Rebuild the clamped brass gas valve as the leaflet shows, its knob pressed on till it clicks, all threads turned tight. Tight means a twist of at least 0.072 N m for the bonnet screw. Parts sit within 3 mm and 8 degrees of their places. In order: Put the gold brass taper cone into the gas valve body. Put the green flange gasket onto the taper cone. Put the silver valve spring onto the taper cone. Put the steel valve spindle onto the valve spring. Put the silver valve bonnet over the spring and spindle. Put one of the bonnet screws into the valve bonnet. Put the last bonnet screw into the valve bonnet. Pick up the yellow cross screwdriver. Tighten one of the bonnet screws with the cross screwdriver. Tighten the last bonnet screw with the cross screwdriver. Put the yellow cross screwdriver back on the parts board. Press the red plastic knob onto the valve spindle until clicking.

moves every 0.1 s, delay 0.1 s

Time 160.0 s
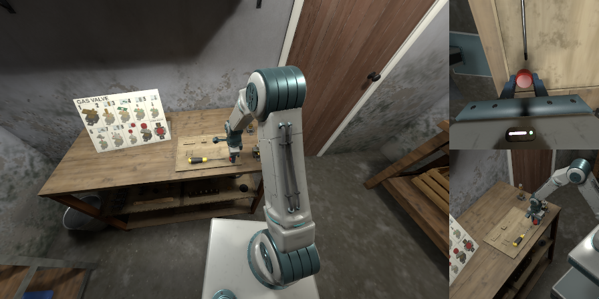C550 R507669374500600500487500599034e522541322

R500500500500500500490
R500499500500500500490
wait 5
R501488500
R502475500
R506460501
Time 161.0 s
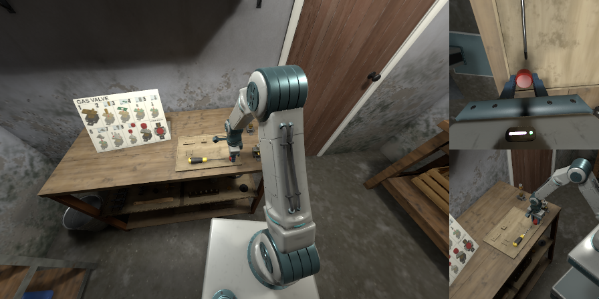C550 R507665374500600500487500599034e523539319

R512453503
R521450506
R529452508
R537459510
R543465512
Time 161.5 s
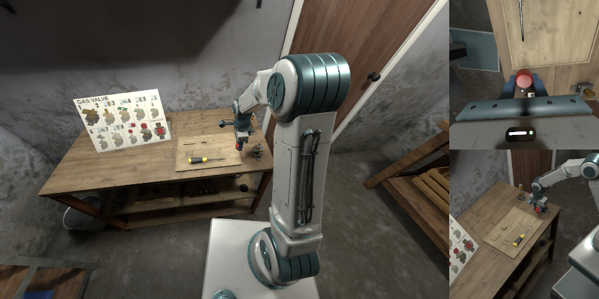C550 R518642377500600500487500599034e531531308

R548475514
R549483514
R543496512
R534505510
R521509506e503505510
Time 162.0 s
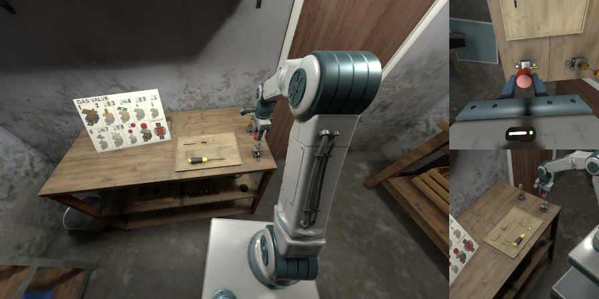C550 R540635384500600500487500599034e538531309

R510508503
R502504501
hold
hold
hold
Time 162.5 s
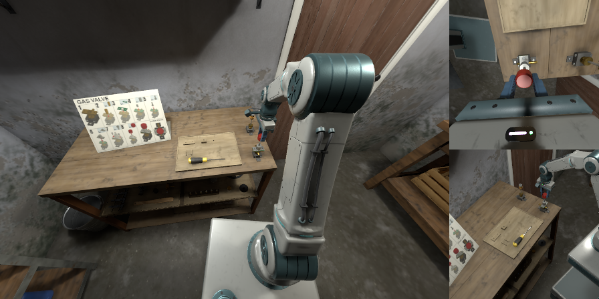C550 R542638385500600500487500599034e538532310

hold
R500503500
R501506501
R501510501
R501512501
R500513500
